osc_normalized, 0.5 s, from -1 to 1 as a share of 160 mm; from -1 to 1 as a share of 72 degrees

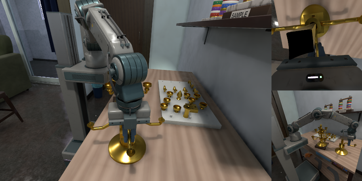R 393 -588 122, 1 2 -100, 97 23 1, 11. Base. Camera 439 -885 439, -9 89 -45, 99 12 3

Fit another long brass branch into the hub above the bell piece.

[0.003, 0.002, -0.009, 0.000, 0.000, 0.000, 0.55, 0.000, 0.000, 0.000]
